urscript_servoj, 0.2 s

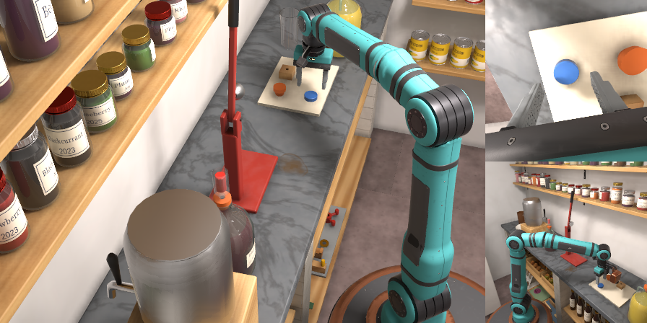R joints 35 3 98 0 79 40, 575 -357 70, 1 0 -100, 97 26 1, 66. Base. Camera -77 1099 1284, 38 -61 -70, -86 -50 -4
servoj([0.6087, 0.0495, 1.7053, 0.0065, 1.3784, 0.6969])
rq_move(103)
set_base([0.000, 0.000, 0.0000])

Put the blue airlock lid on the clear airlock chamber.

sync()
